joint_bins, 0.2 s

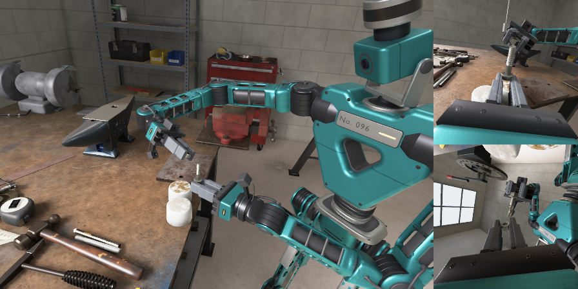R joints 74 64 -82 74 -13 87 58, 457 -259 177, -14 98 -15, -89 -19 -42, 20. L joints 23 -2 -49 93 -127 22 -36, 444 -213 100, 41 -91 3, -91 -42 -3, 17. Torso joints 196. Camera 737 263 518, -52 -72 -46, -83 56 6

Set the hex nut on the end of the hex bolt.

120 145 128 150 142 105 140 0 128 128 128 128 128 128 128 0 128
